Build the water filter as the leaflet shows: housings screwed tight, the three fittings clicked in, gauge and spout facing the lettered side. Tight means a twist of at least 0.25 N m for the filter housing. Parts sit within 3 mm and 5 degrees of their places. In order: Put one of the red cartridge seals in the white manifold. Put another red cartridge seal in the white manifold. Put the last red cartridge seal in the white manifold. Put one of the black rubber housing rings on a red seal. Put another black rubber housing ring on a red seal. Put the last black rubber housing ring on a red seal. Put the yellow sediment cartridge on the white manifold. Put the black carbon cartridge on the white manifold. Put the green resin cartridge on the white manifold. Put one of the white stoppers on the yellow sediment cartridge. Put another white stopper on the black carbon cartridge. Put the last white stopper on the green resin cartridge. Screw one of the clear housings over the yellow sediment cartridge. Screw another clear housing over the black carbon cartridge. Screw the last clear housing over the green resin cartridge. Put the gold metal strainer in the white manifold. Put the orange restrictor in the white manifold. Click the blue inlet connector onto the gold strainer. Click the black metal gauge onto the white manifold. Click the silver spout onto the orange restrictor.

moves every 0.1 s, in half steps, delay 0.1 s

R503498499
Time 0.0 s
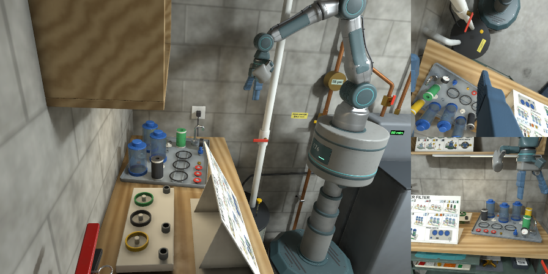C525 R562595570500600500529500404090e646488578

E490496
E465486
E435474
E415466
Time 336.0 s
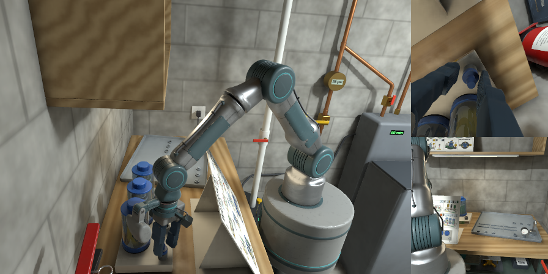C525 R476662399492599488436485425036e548543447

R501432504
R503404510
R506390526501498502500
R509392550501496502500
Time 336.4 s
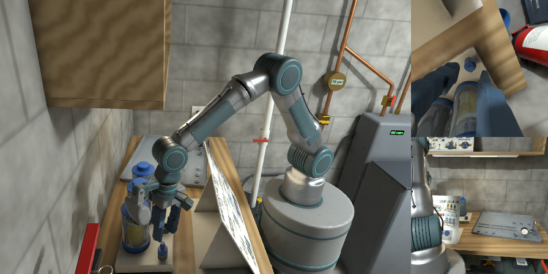C525 R476644401491599488436485425036e555536452

R512412579501492502503
R514442602503490500500
R517468617504488502500
R518486622505486504500
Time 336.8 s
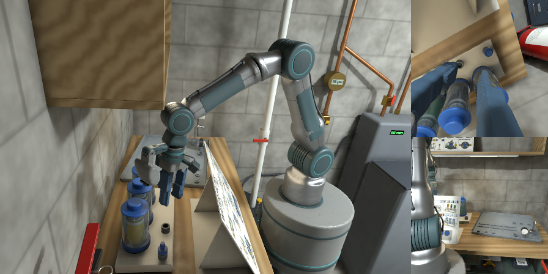C525 R479630422490599489442485420039e564528465

R519496625507486503500
R520500625506488501500
R518500624506488501504
R518500625506486501500
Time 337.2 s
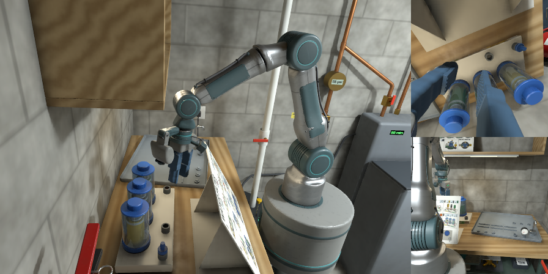C525 R482630448489599490451486414039e572524475

R518500626505486501505
R519500626506488503500
R517498626506488504500
R518498625507486501500
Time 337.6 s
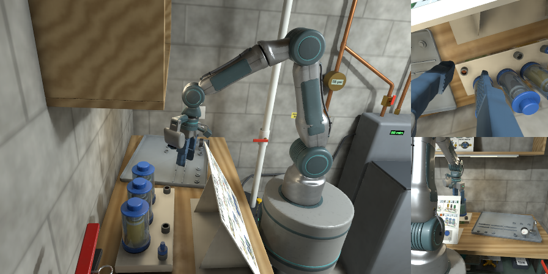C525 R486630475488599492460487409044e577522482

R517500626507486501503
R518500627507488501500
R519500628507488502500
R517500625507488502500
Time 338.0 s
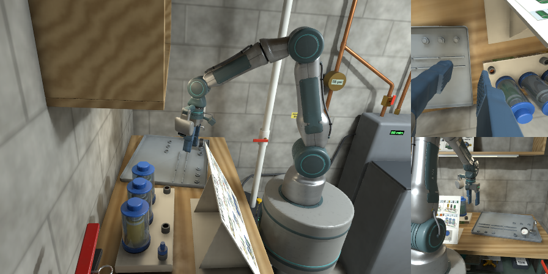C525 R489630502487599493470490405047e579521488

R516500625507488502503
R517500626507486502500
R518500626506486500500
R518500625506488501500
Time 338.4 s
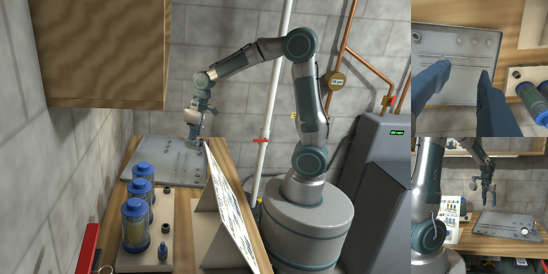C525 R493630529486599495480492402050e577523496

R517502625506488501503
R518500625506488501500
R519502625508488501500
R517506625508488501500
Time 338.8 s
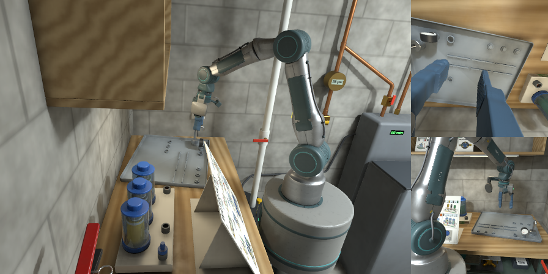C525 R496630556485599497489495401053e574526506

R516522619506488501503
R514544609506488501500
R512572587506490502500
R508596558
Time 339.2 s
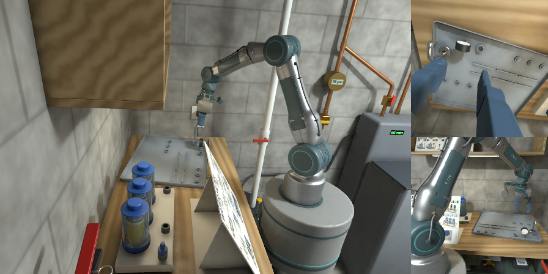C525 R499639580484599498498498400056e568533520

R505596528504498500500
R502574508
R502544498
R500518496
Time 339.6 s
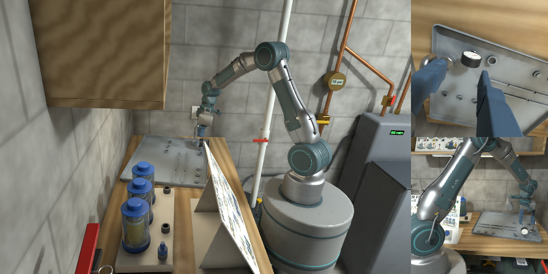C525 R499656584485599499499499400056e563538527

hold
hold
R502498498
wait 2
R500498494
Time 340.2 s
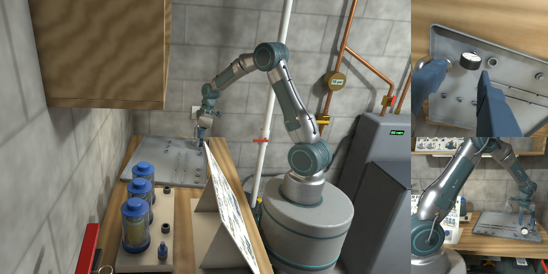C525 R499656584485599500499500400056e563538527

hold
hold
hold
R504518498500502500500
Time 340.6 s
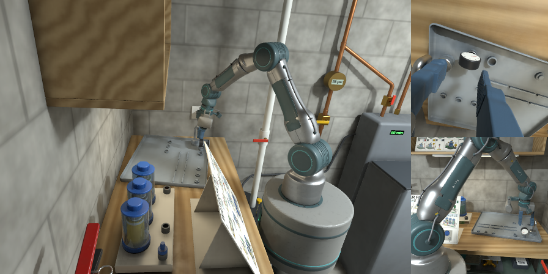C525 R499657583485599500499500400056e563538527

R504538498500504500500
R502552500
R502552500502502502500
R502542500
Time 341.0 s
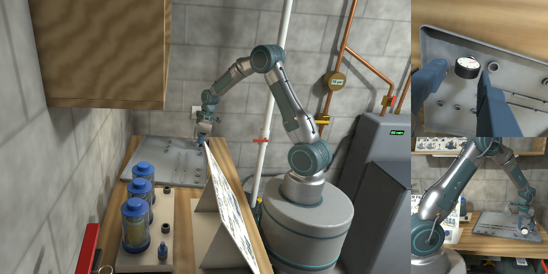C525 R500667584484599500497500400056e560542531

R502524498
R502510498500500500500
hold
hold
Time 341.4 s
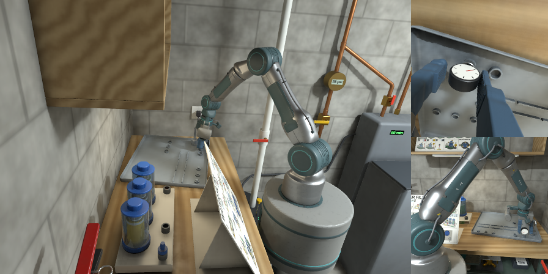C525 R500671584484599500497500400056e558544532

R500496498500500500478
hold
hold
hold
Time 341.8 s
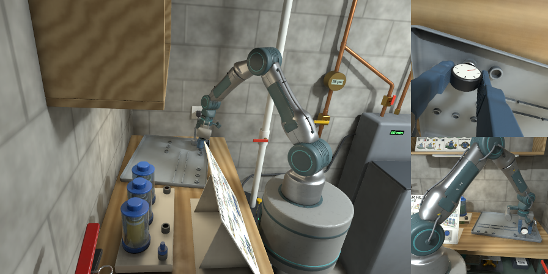C525 R500671584484599500497500400044e558544532

R502496496
R502486496
R502472496
R502462496
R502460496
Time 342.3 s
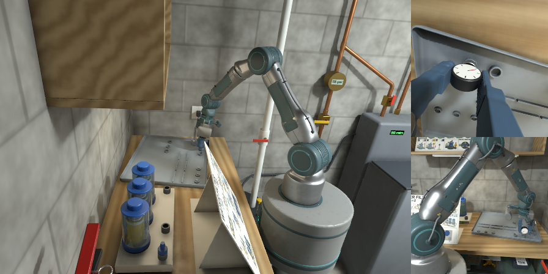C525 R500667584484599500497500400044e560542530

R500474498
R500488500
hold
hold
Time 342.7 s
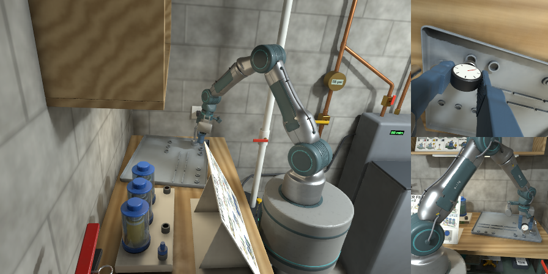C525 R500663584484599500497500400044e561541529

R502474496
R502446494
R500414486
R497392474
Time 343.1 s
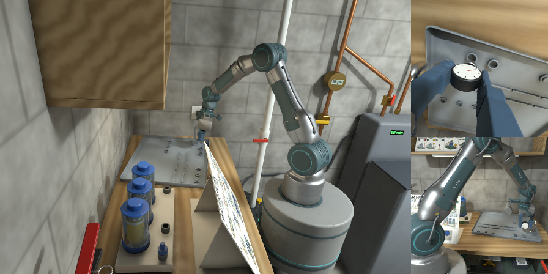C525 R500656583484599500497500400044e564537525

R494386452
R492394432500498500500
R487412412
R485432396500498498500
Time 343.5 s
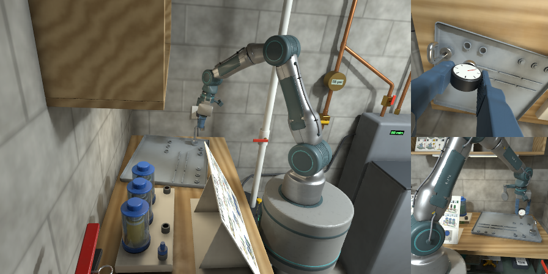C525 R498633572484599501497500400044e572528511

R483454382498496498500
R483470376498496500500
R482486372
R483494372498498500500
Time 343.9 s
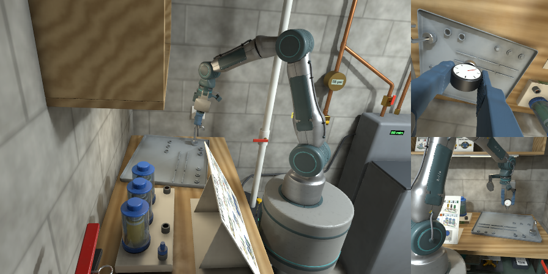C525 R494624547485599501499501400044e578523498

R481498372498496500500
R482498372
R483500370
R483498372498496502500
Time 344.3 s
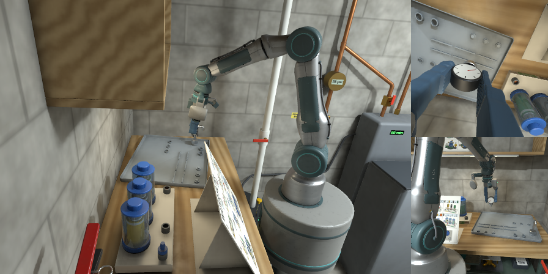C525 R490624520485599501500501400044e582521490

R483498372
R482498372496498500500
R483500372496496500500
R483500374
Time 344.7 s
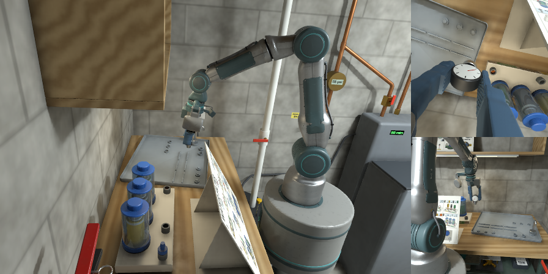C525 R486624492485599501502501400044e582521484

R484498373498498500500
R485500373498498500500
R483502373498496500500
R481504373
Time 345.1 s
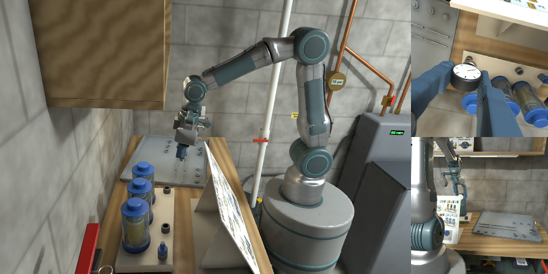C525 R483624465485599501504501400044e577522477

R484516375496496500500
R484530377
R487550387
R488568399498498502500
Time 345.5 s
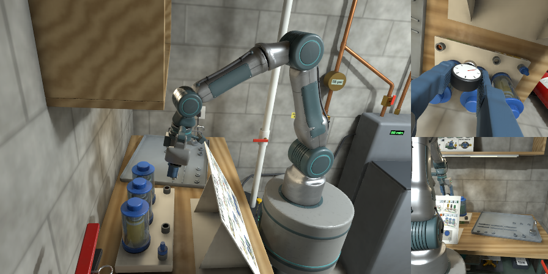C525 R479629438486599500506501400044e567526467

R491588423
R496600448498498500500
R498588474
R501562490
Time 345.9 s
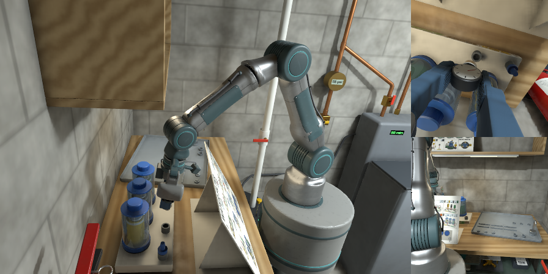C525 R477648423486599499507501400044e556533459

R504530498
R504508500
hold
R502498502
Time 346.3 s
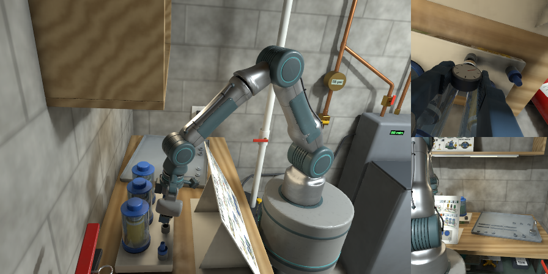C525 R477654423485599499507500400044e555535458

hold
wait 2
R502496504
hold
hold
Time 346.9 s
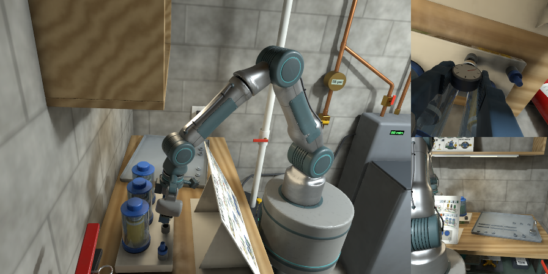C525 R476654423486599499507500400044e554535458

hold
R502506502
R502516502500500502500
R502520502
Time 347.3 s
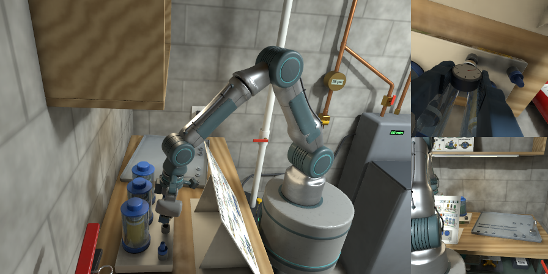C525 R476657423485599499507500400044e554535457

R502518500
R502518500
R504520502
R504520502
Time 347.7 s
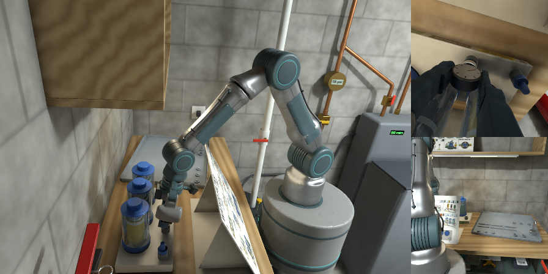C525 R476661423484599499508500400044e552537456

R504518502
R504520502
hold
hold
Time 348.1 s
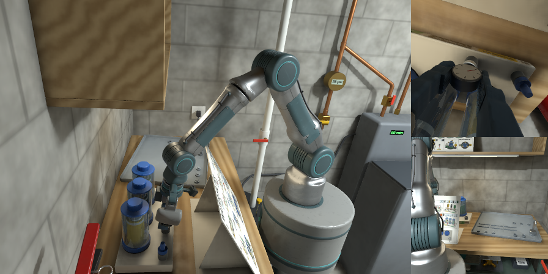C525 R476662423484599500507501400043e551538456

R506504500
R506494500
R506492502
hold
hold
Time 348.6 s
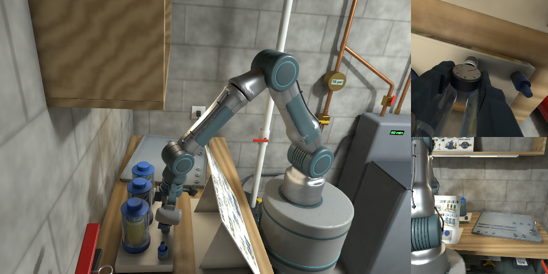C525 R476662423485599500507501400043e551537456

R504492500498500500510
hold
hold
hold
hold
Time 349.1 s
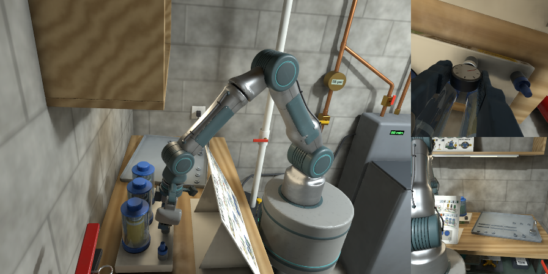C525 R476661423485599499508501400053e551537456

R502496502
R502494500
R502490498
R502476496
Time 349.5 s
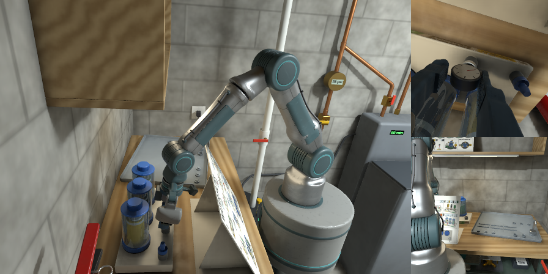C525 R476661423485599499507500400053e552537456

R502460496
R502434500
R502404504
R504394522
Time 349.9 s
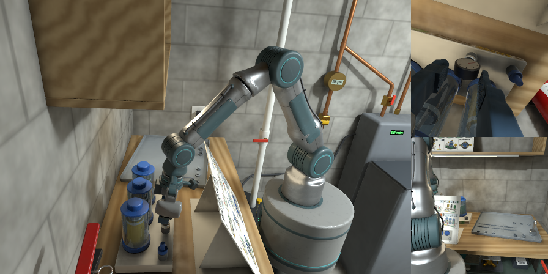C525 R476650423485599499507500400053e558532459

R508406555500502500500
R509434587500502500497
R510468609500502500500
R512492621500504500495
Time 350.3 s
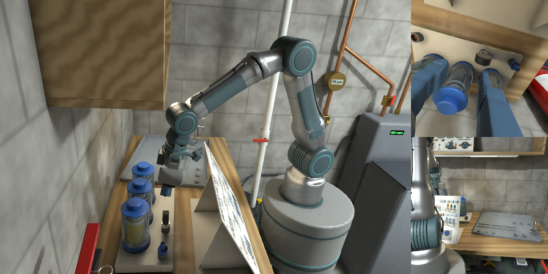C525 R477633436484599499507500400053e567526469

R512500623
R511498623502502502500
R511498625
R512498625504504502500
